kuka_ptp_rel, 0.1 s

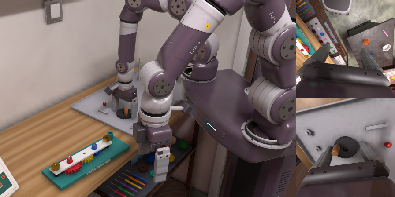R joints 47 30 48 97 -1 5 99, 266 -408 19, 0 0 -100, 57 -82 0, 86. L joints -4 15 9 122 0 35 4, 378 168 233, 0 0 -100, 0 100 0, 94. Torso joints 731. Base. Camera 623 717 743, -33 -81 -48, -93 36 5

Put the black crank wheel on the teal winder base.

R: PTP_REL {A1 0.00, A2 0.00, A3 0.00, A4 0.01, A5 0.09, A6 -0.01, A7 -0.09}
